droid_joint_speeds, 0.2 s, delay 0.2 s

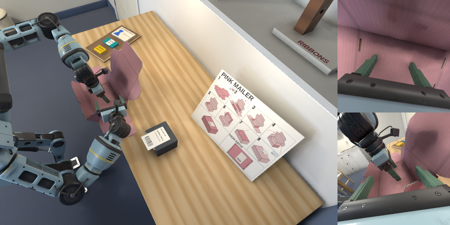R joints 57 31 -26 98 -74 67 -57, 505 -85 853, 3 97 -23, 99 -6 -12, 109. L joints 120 16 -106 100 -108 74 -89, 501 28 776, 22 1 -97, 3 -100 0, 84. Torso joints 349. Base. Camera 482 -763 1694, 26 48 -84, 88 -47 0

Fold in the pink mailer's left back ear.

[-0.12, -0.03, 0.02, 0.05, -0.14, -0.12, -0.39, 0.00, 0.00, 0.00, 0.00, 0.00, 0.00, 0.00, 0.00, 0.23, 0.000, 0.000, 0.000, 0.00]
